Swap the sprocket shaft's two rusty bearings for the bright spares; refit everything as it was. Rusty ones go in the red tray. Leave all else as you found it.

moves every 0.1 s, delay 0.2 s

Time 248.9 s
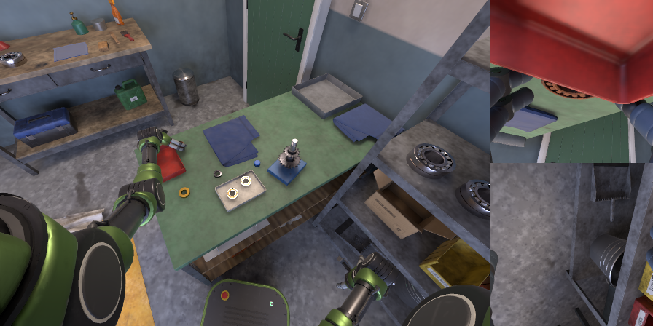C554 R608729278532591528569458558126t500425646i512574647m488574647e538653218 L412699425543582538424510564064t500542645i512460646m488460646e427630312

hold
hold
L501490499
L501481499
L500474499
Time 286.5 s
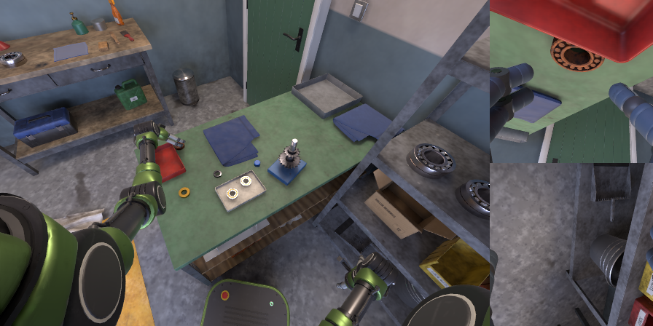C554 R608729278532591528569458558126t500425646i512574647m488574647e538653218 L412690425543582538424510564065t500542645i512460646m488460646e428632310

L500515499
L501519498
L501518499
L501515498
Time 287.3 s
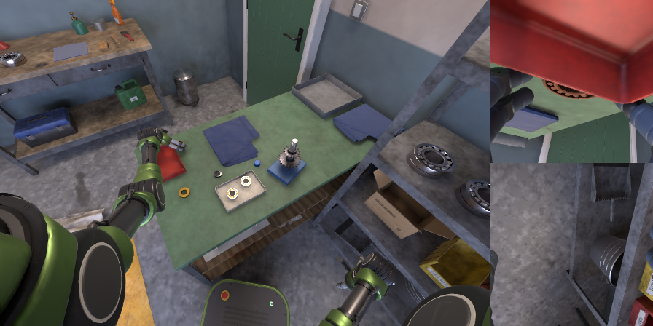C554 R608729278532591528569458558126t500425646i512574647m488574647e538653218 L412699424543582538424511564065t500542645i512460646m488460646e427630312

hold
hold
L500490499
L500480499
L501474499
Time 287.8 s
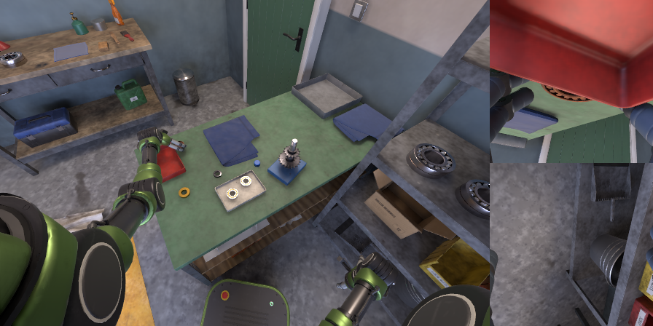C554 R608729278532591528569458558126t500425646i512574647m488574647e538653217 L412698425543582538424510564065t500542645i512460646m488460646e427630312

L501474498
L501481498
hold
hold
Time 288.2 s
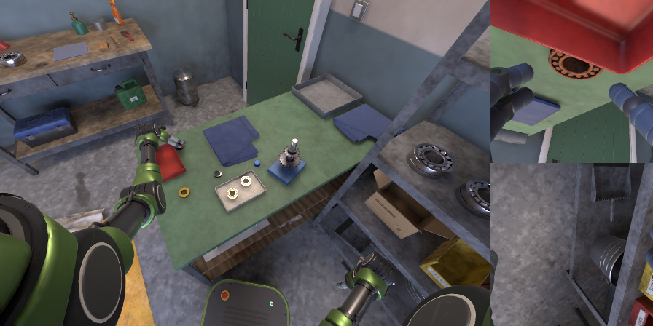C554 R608729278532591528569458558126t500425646i512574647m488574647e538653218 L412690424543582538424510564065t500542645i512460646m488460646e428632310

hold
hold
L501505500
L501512500
L501518500
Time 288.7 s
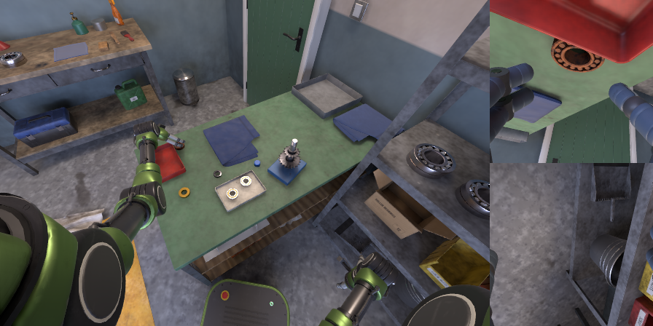C554 R608729278532591528569458558126t500425646i512574647m488574647e538653218 L412690424543582538424510564065t500542645i512460646m488460646e428632310

L501520499
L501517499500499500500
L501513498
L501508498
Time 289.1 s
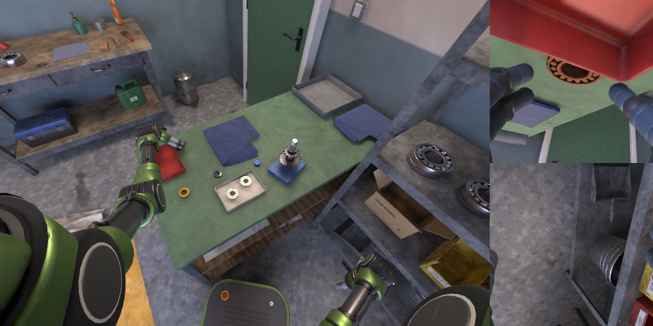C554 R608729278532591528569458558126t500425646i512574647m488574647e538653218 L412697425543582538424511564065t500542645i512460646m488460646e427630312

L500503499500500500500
hold
L500499499
hold
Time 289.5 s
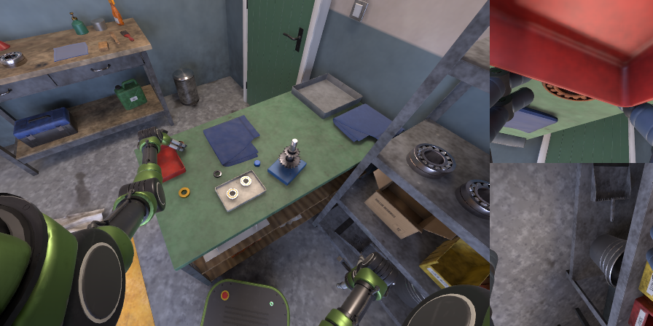C554 R608729278532591528569458558126t500425646i512574647m488574647e538653218 L412699425543582538424511564065t500542645i512460646m488460646e427630312

hold
L500490499
L500481499
L500474499
L501474498
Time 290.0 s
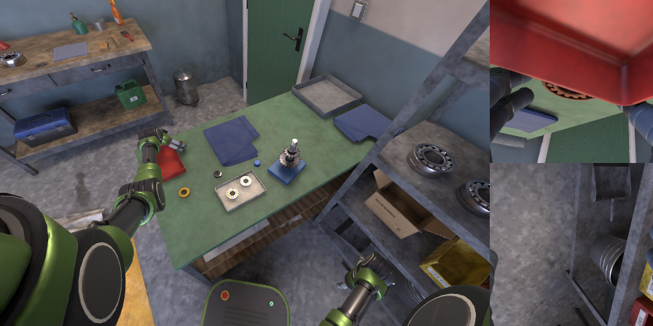C554 R608729278532591528569458558126t500425646i512574647m488574647e538653217 L412697425543582538424511564065t500542645i512460646m488460646e427630312

L501481499
hold
hold
hold
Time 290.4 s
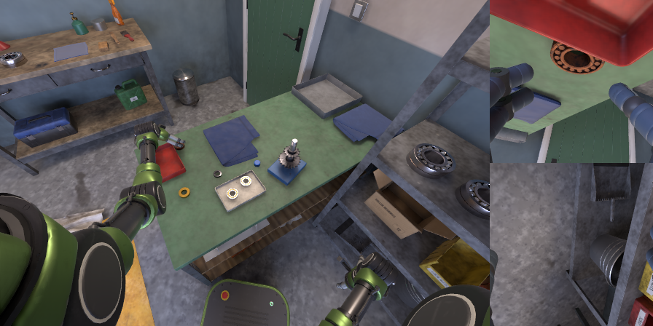C554 R608729278532591528569458558126t500425646i512574647m488574647e538653218 L412690425543582538424511564065t500542645i512460646m488460646e428631310

L500498499
hold
L500502498
L500509498
L500516499
L500519499
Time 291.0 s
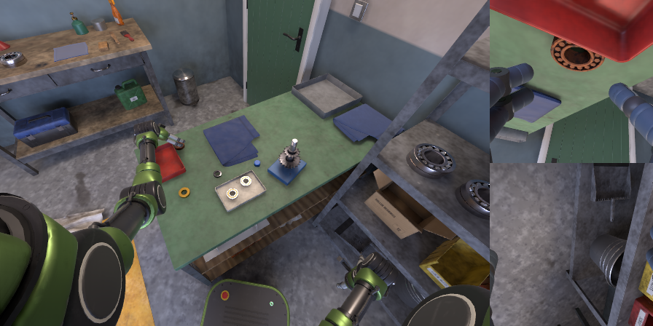C554 R608729278532591528569458558126t500425646i512574647m488574647e538653218 L412691424543582538424511564065t500542645i512460646m488460646e428631310

L501518499
L501515498
L501510499
hold
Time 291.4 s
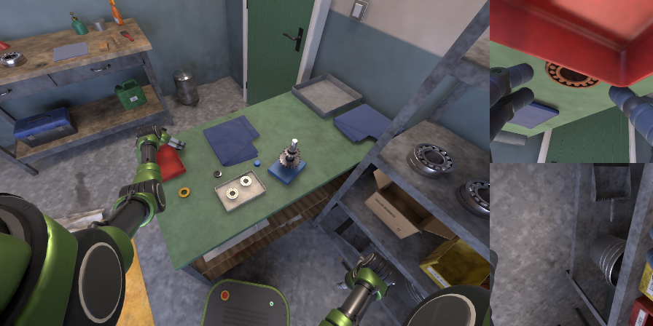C554 R608729278532591528569458558126t500425646i512574647m488574647e538653217 L412697424543582538424511564065t500542645i512460646m488460646e427630312

hold
hold
hold
L500490499
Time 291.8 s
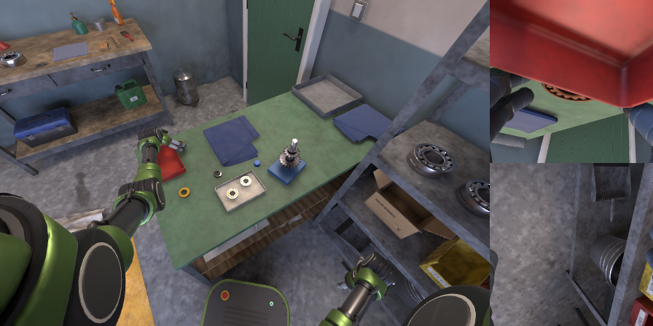C554 R608729278532591528569458558126t500425646i512574647m488574647e538653218 L412699425543582538424511564065t500542645i512460646m488460646e427630312

L500481499
L500474498
L501474498
L501481498
hold
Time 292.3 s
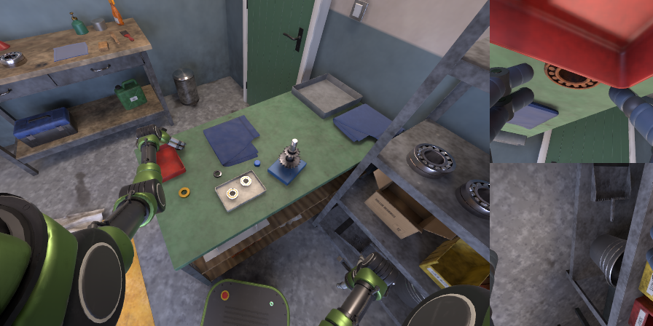C554 R608729278532591528569458558126t500425646i512574647m488574647e538653218 L412692424543582538424511564065t500542645i512460646m488460646e428631310

hold
hold
hold
L500505500
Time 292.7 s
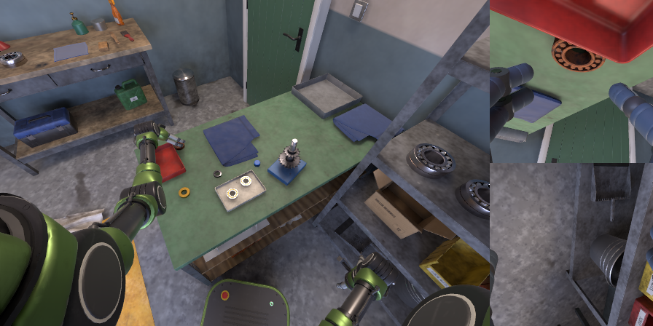C554 R608729278532591528569458558126t500425646i512574647m488574647e538653218 L412690424543582538424511564065t500542645i512460646m488460646e428632310

L501512500
L501518500
L501520499
L500517499
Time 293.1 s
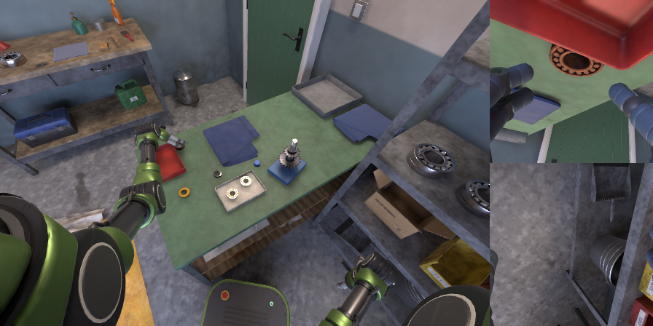C554 R608729278532591528569458558126t500425646i512574647m488574647e538653218 L412694425543582538424511564065t500542645i512460646m488460646e427631311

L500513498
L500507498
hold
L501500499
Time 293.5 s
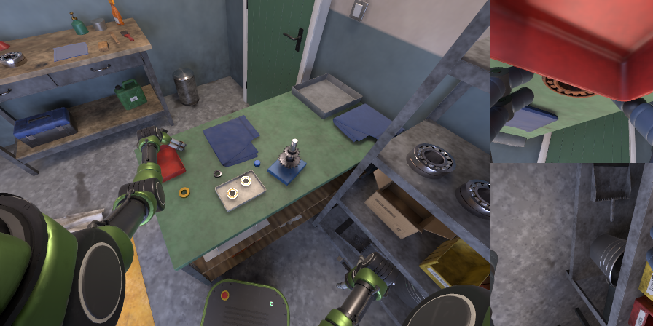C554 R608729278532591528569458558126t500425646i512574647m488574647e538653217 L412698425543582538424511564065t500542645i512460646m488460646e427630312

hold
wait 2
L500490499
L500481499
L500474499
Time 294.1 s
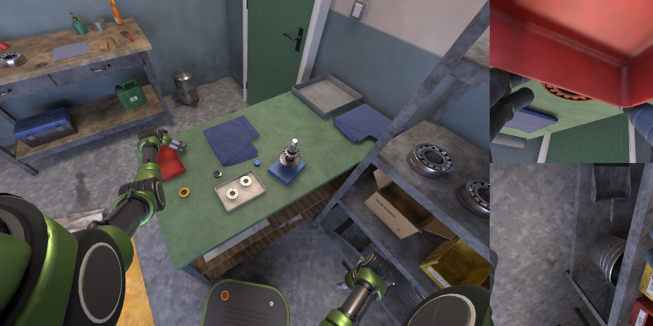C554 R608729278532591528569458558126t500425646i512574647m488574647e538653217 L412698425543582538424511564065t500542645i512460646m488460646e427630312

L501474498
L501481498
hold
hold
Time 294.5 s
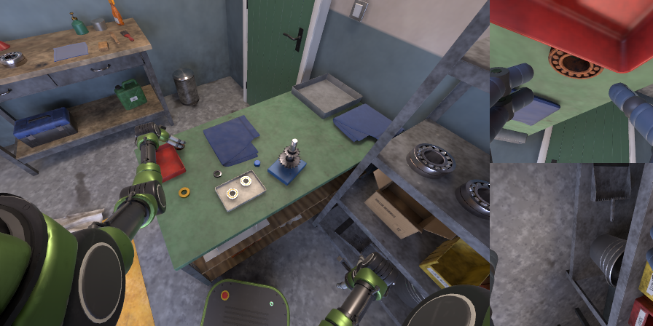C554 R608729278532591528569458558126t500425646i512574647m488574647e538653218 L412690425543582538424511564065t500542645i512460646m488460646e428631310

hold
hold
L500505499
L500512499
L500518499
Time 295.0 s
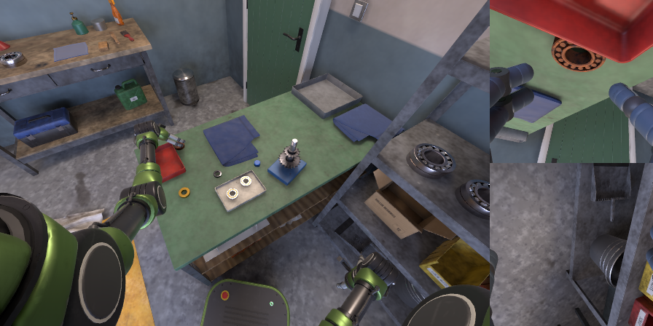C554 R608729278532591528569458558126t500425646i512574647m488574647e538653218 L412690424543582538424511564065t500542645i512460646m488460646e428631310

L500520499
L500517499
L500513499
L501508499
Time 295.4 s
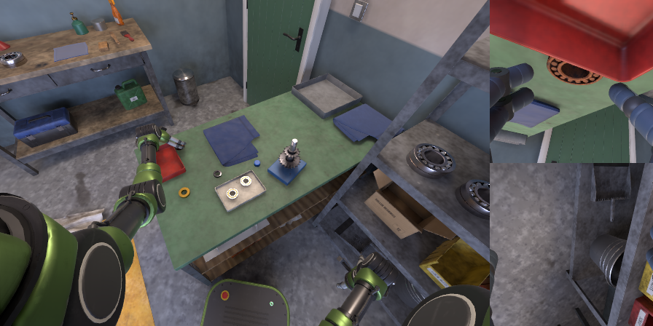C554 R608729278532591528569458558126t500425646i512574647m488574647e538653218 L412696425543582538424511564065t500542645i512460646m488460646e427630312

L501503499
hold
hold
hold
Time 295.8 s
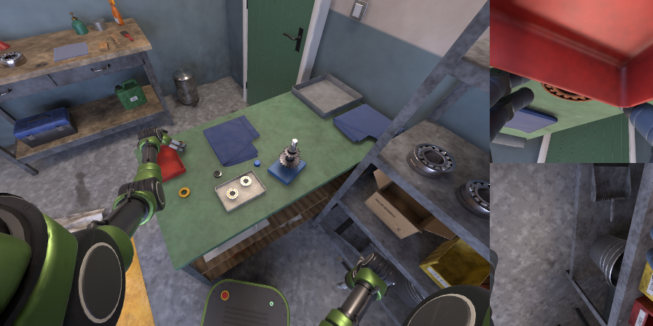C554 R608729278532591528569458558126t500425646i512574647m488574647e538653218 L412699425543582538424511564065t500542645i512460646m488460646e427629312

L500490499t500499500
L500481499
L500474499
L501474498
L501481498
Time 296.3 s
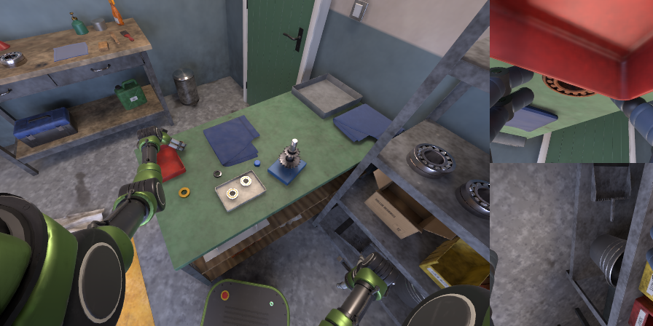C554 R608729278532591528569458558126t500425646i512574647m488574647e538653217 L412695425543582538424511564064t500541645i512460646m488460646e427631311

hold
hold
hold
hold
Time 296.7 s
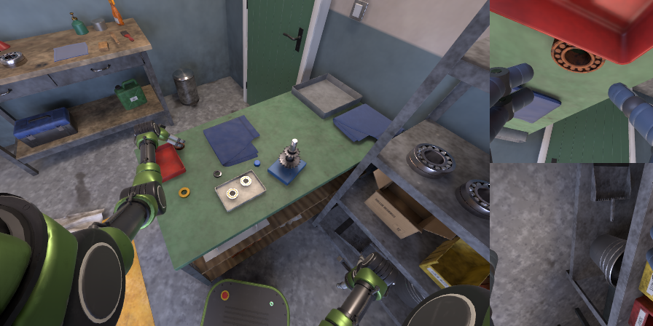C554 R608729278532591528569458558126t500425646i512574647m488574647e538653218 L412690425543582538424511564064t500541645i512460646m488460646e428632310

L500505499
L500512499
L500518499
L500519499
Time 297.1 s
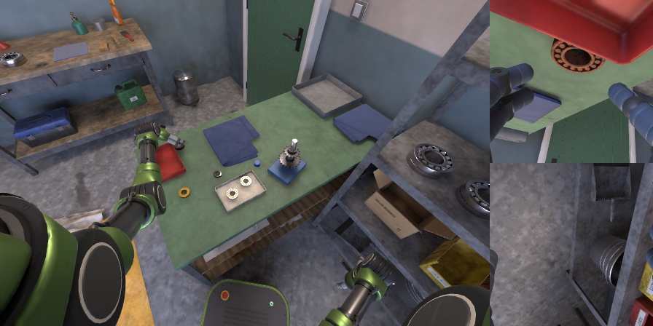C554 R608729278532591528569458558126t500425646i512574647m488574647e538653218 L412693425543582538424511564064t500541645i512460646m488460646e427631311

L500517499
L501513499
L501508499
hold
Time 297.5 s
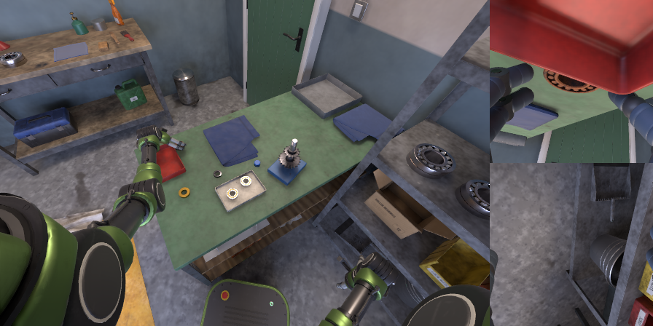C554 R608729278532591528569458558126t500425646i512574647m488574647e538653217 L412698425543582538424511564064t500541645i512460646m488460646e427630312

hold
hold
L500490499t500501500
L500481499
L500474499
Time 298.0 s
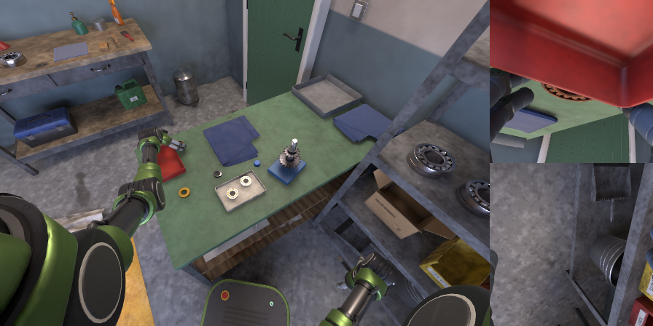C554 R608729278532591528569458558126t500425646i512574647m488574647e538653218 L412699425543582538424511564064t500541645i512460646m488460646e427630312

L501474498
L501481498
hold
hold
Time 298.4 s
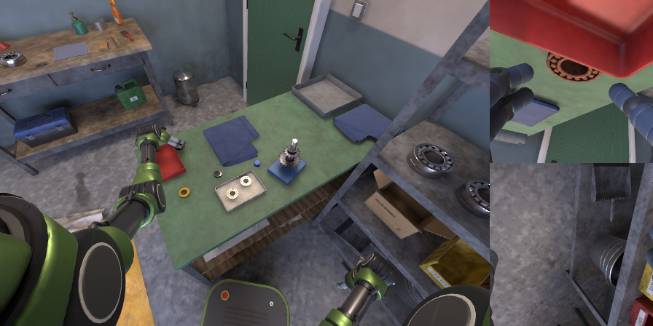C554 R608729278532591528569458558126t500425646i512574647m488574647e538653218 L412692425543582538424511564065t500542645i512460646m488460646e428631310

hold
hold
L500505499
L500512499501501500500
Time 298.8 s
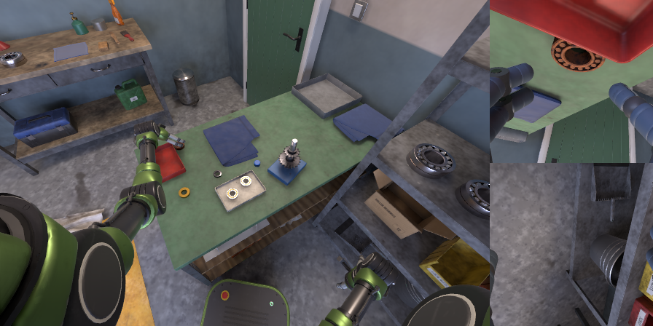C554 R608729278532591528569458558126t500425646i512574647m488574647e538653218 L412690425543582538424511564065t500542645i512460646m488460646e428631310

L500518499
L501519499
L501517499500500500500
L501513499
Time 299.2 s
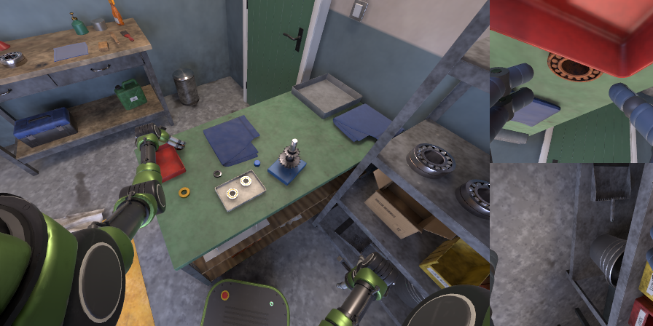C554 R608729278532591528569458558126t500425646i512574647m488574647e538653218 L412696425544582538424511564065t500542645i512460646m488460646e427630311

L500508499
hold
L500500499
hold
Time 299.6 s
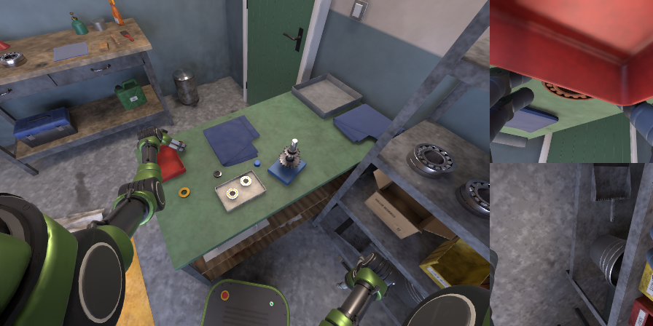C554 R608729278532591528569458558126t500425646i512574647m488574647e538653218 L412699425544582538424511564065t500542645i512460646m488460646e427629312

hold
L501490498
L501481498
L501474499
L501474499
L500481499
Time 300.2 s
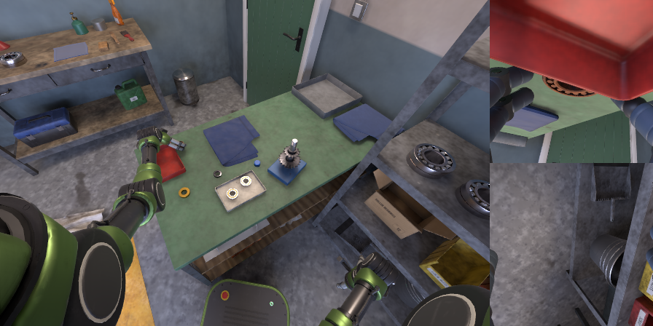C554 R608729278532591528569458558126t500425646i512574647m488574647e538653217 L412695425543582538424511564065t500542645i512460646m488460646e427631311

L500489499
hold
hold
hold
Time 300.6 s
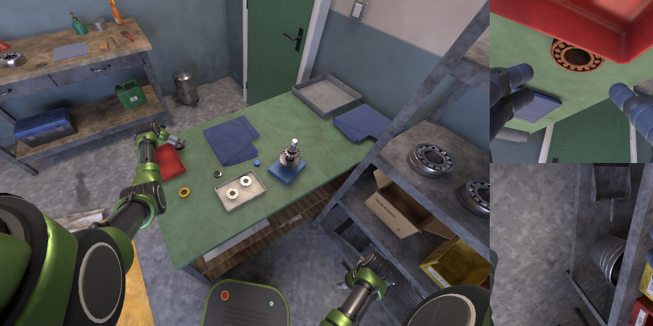C554 R608729278532591528569458558126t500425646i512574647m488574647e538653218 L412690425543582538424511564065t500542645i512460646m488460646e427631310

L500505499
L500512499
L500518499
L501519499
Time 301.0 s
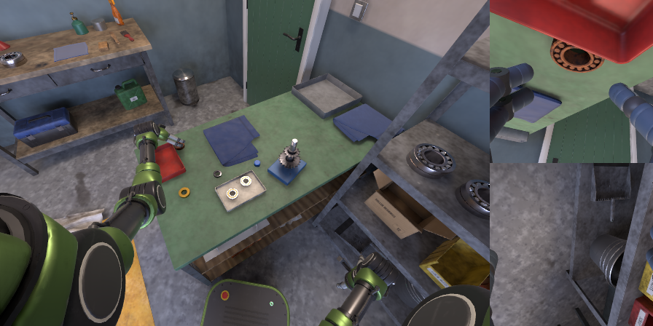C554 R608729278532591528569458558126t500425646i512574647m488574647e538653218 L412692425543582538424511564065t500542645i512460646m488460646e427631311

L501517499
L501513498
L500508498
hold
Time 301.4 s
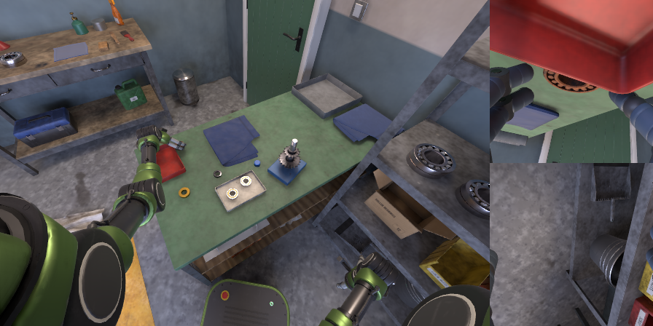C554 R608729278532591528569458558126t500425646i512574647m488574647e538653217 L412698425544582538424511564065t500542645i512460646m488460646e427630312

L500500499
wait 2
L501490499
L501481499
L501474499
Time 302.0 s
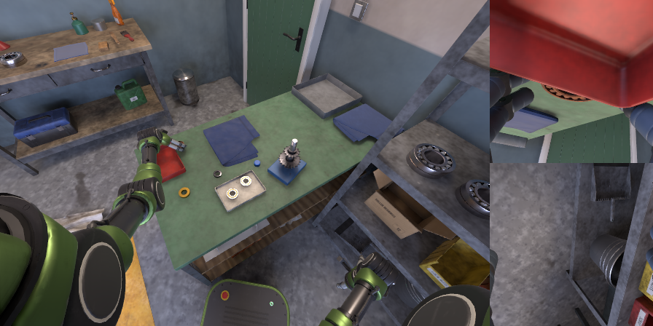C554 R608729278532591528569458558126t500425646i512574647m488574647e538653218 L412699425543582538424511564065t500542645i512460646m488460646e427630312

L501474498
L501481499
hold
hold
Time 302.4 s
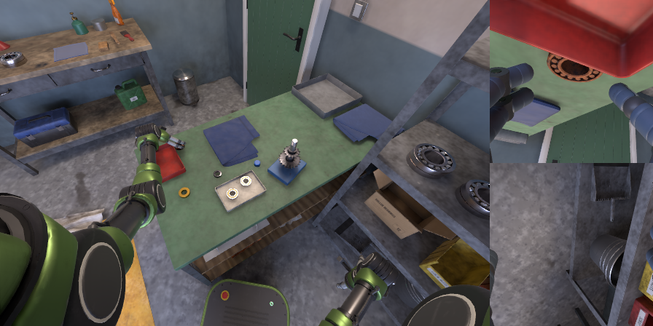C554 R608729278532591528569458558126t500425646i512574647m488574647e538653218 L412691425543582538424511564065t500542645i512460646m488460646e427631310

L500498499
hold
hold
L500506499
L500513499
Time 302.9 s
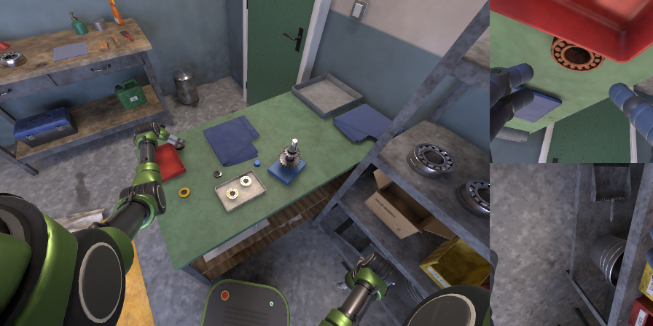C554 R608729278532591528569458558126t500425646i512574647m488574647e538653218 L412690425543582538424511564065t500542645i512460646m488460646e427631310

L501518499500499500500
L501519499
L501517499
L500513499
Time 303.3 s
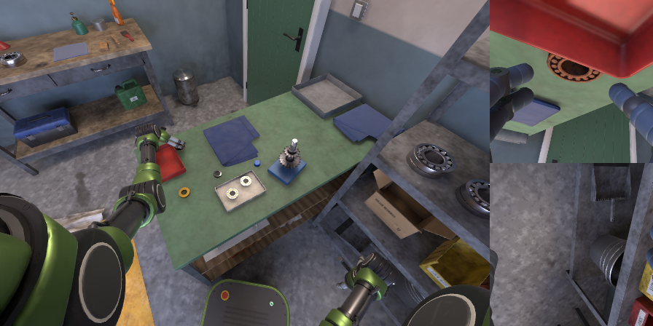C554 R608729278532591528569458558126t500425646i512574647m488574647e538653218 L412696425543582538424511564065t500542645i512460646m488460646e427631311

L500508498
hold
hold
hold
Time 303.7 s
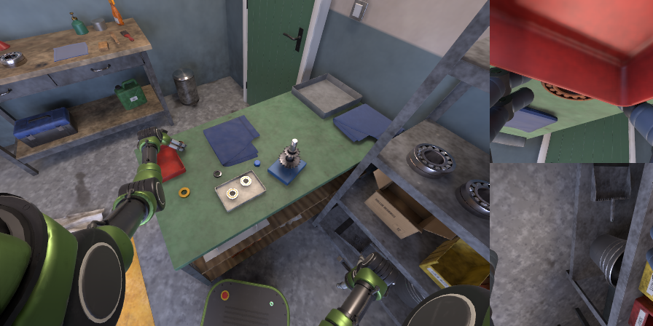C554 R608729278532591528569458558126t500425646i512574647m488574647e538653218 L412699425543582538424511564065t500542645i512460646m488460646e427630312

L501499499
L501498499
L501490499t500499500
L501481499
L500474499
L500474499
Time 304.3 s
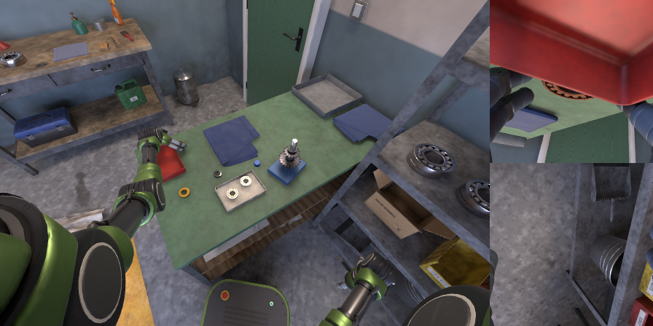C554 R608729278532591528569458558126t500425646i512574647m488574647e538653217 L412697425543582538424511564064t500541645i512460646m488460646e427630311

L500481499
hold
hold
hold
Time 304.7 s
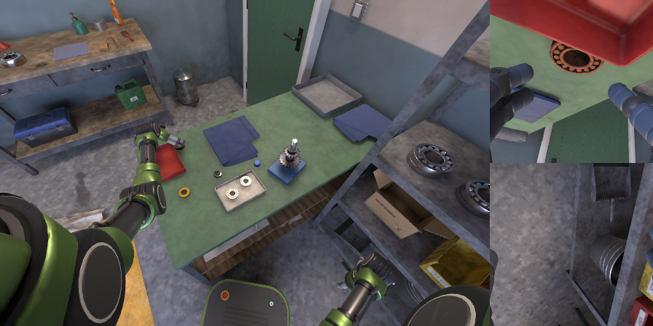C554 R608729278532591528569458558126t500425646i512574647m488574647e538653218 L412690425543582538424511564064t500541645i512460646m488460646e428632310

hold
L501505499
L501512499
L501518499
L501519499
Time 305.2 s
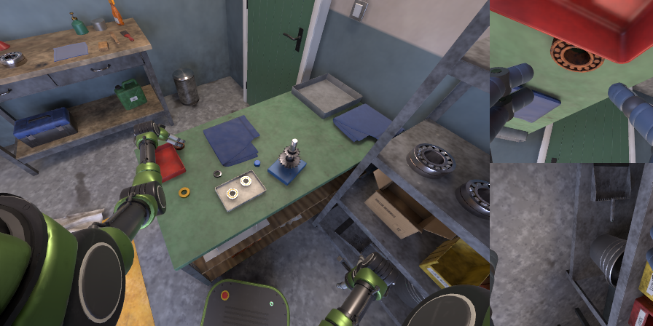C554 R608729278532591528569458558126t500425646i512574647m488574647e538653218 L412692425543582538424511564064t500541645i512460646m488460646e427631311

L501516499
L501513498
L500508498
hold
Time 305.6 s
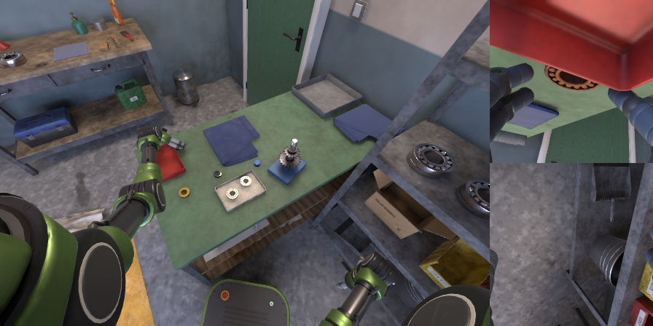C554 R608729278532591528569458558126t500425646i512574647m488574647e538653217 L412697425543582538424511564064t500541645i512460646m488460646e427630312

hold
Lt500501500
hold
L501499499
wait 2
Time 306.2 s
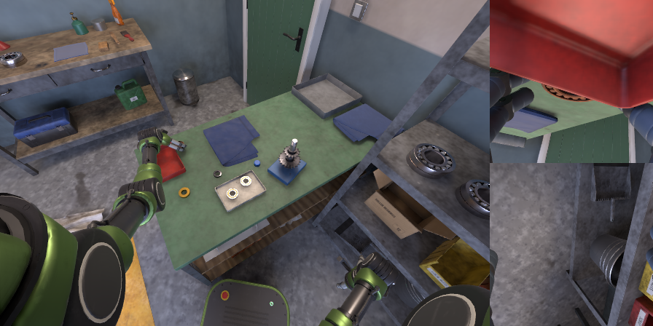C554 R608729278532591528569458558126t500425646i512574647m488574647e538653218 L412699425543582538424511564064t500542645i512460646m488460646e427630312

hold
L501499499
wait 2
L501490499
L501481499t500500501
L501474499
L501474499
L500481499t500500499
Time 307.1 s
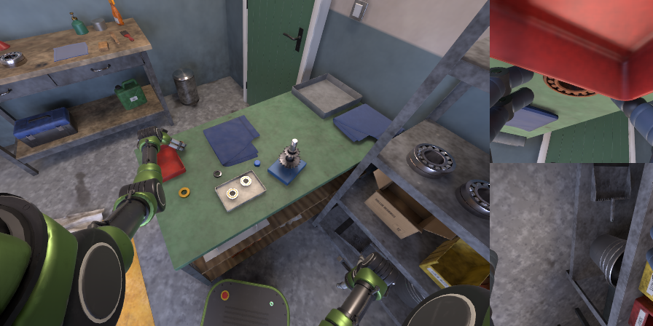C554 R608729278532591528569458558126t500425646i512574647m488574647e538653217 L413695424543582538424511564065t500542646i512460646m488460646e428631311

Lt500500499
hold
hold
hold
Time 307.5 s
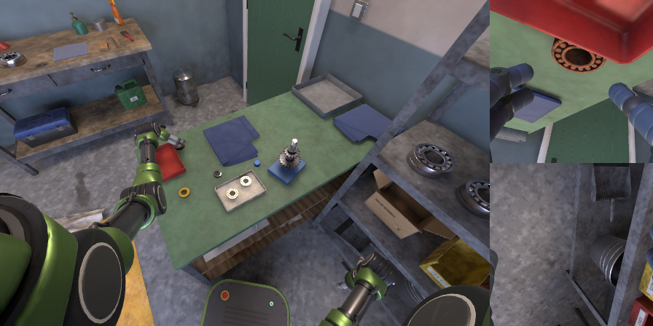C554 R608729278532591528569458558126t500425646i512574647m488574647e538653218 L413690425543582538424511564064t500542645i512460646m488460646e428632310

hold
hold
L500498499
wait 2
L500505499
L500512498500501500500
L500518498
L500519498
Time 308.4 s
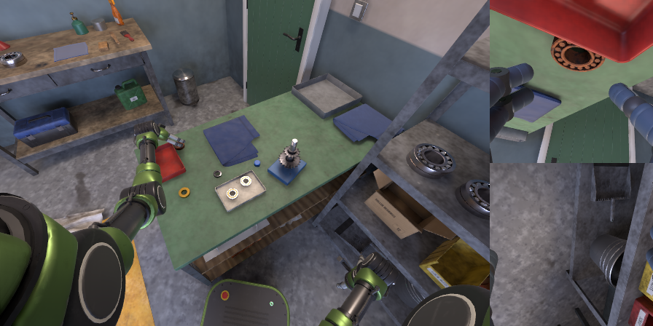C554 R608729278532591528569458558126t500425646i512574647m488574647e538653218 L412691425543582538424511564065t500542645i512460646m488460646e427631311

L500517499
L500513499
L500508498
hold
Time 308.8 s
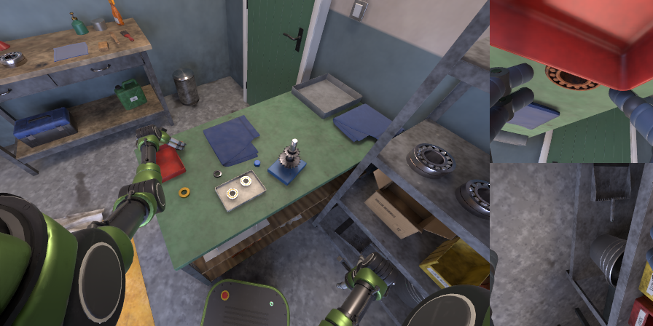C554 R608729278532591528569458558126t500425646i512574647m488574647e538653218 L412698424544582537424511564065t500542645i512460646m488460646e427630312

hold
L501499499
hold
hold
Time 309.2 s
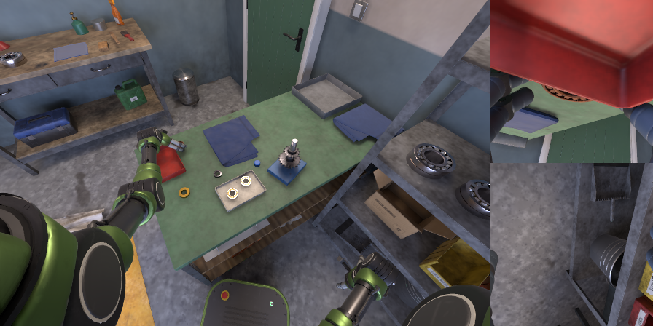C554 R608729278532591528569458558126t500425646i512574647m488574647e538653218 L412699424544582537424511564065t500542645i512460646m488460646e427630312

hold
L500490499
L500481499
L500474499
L501475499
L501481499
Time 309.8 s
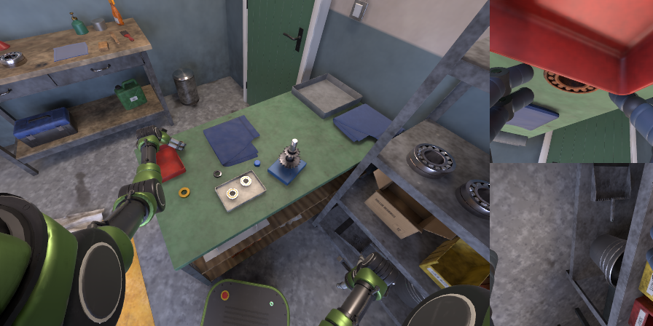C554 R608729278532591528569458558126t500425646i512574647m488574647e538653217 L412695424543582537424511564065t500542645i512460646m488460646e427631311

hold
hold
hold
hold
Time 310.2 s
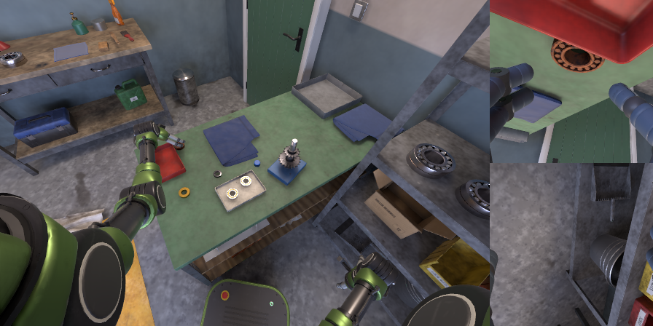C554 R608729278532591528569458558126t500425646i512574647m488574647e538653218 L412690424543582537424511564065t500542645i512460646m488460646e427631310

L501505499
L501512499
L501518499
L501520499
L501517499
